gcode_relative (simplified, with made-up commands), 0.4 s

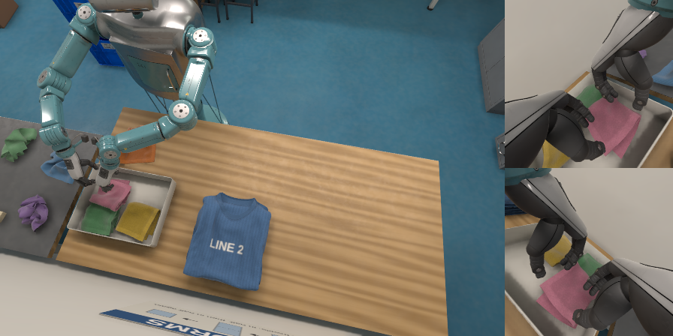R 634 -84 922, -19 16 -97, 96 25 -15, 38, tips 15 20 124, 21 73 126, 4 73 125. L 631 -2 922, -18 -18 -97, -98 15 15, 38, tips 15 -20 125, 21 -73 126, 4 -73 126. Base. Camera 819 671 1982, -35 -11 -93, -29 96 -1

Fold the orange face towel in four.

T1 G91 G1 X0.0 Y0.0 Z0.0 A0.0 B0.0 C0.0 S37.9
T2 G91 G1 X0.0 Y0.0 Z0.0 A0.0 B0.0 C0.0 S38.3
M100 (base) -84.6 -53.9 4.2
